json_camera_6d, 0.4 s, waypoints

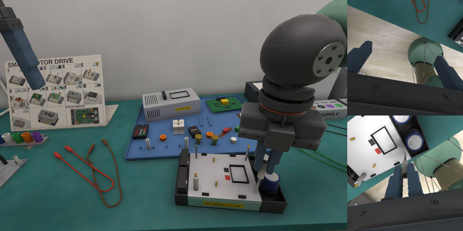R 175 96 330, 7 85 52, 92 14 -35, 10. L -250 -41 229, 7 85 53, 98 -15 10, 110. Camera 1251, -7 -85 -53
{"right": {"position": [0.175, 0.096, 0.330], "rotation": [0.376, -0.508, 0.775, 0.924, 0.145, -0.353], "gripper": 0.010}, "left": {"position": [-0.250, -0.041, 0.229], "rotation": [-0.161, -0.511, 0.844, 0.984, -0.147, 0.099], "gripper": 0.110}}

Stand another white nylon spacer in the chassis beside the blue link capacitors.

{"right": {"position": [0.177, 0.111, 0.340], "rotation": [0.375, -0.508, 0.776, 0.925, 0.145, -0.352], "gripper": 0.000}, "left": {"position": [-0.250, -0.041, 0.228], "rotation": [-0.161, -0.511, 0.845, 0.984, -0.147, 0.098], "gripper": 0.110}}
